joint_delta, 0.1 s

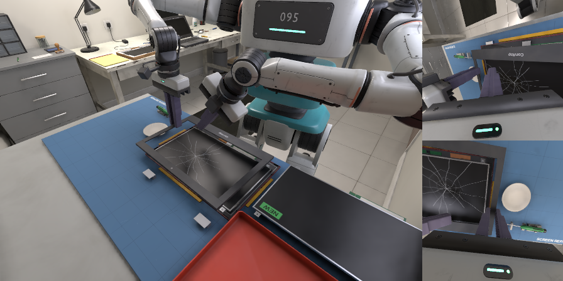R joints 115 58 -124 124 -87 73 -108, 372 -254 57, 1 0 -100, -18 -98 0, 15. L joints 79 16 -86 101 -90 58 -107, 373 -140 86, -9 -59 -81, 13 79 -59, 0. Torso joints 355. Base. Camera 801 196 443, -65 -46 -61, -56 83 -2

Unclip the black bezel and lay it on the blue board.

R508568495460500526433485 L557474483520504577567530
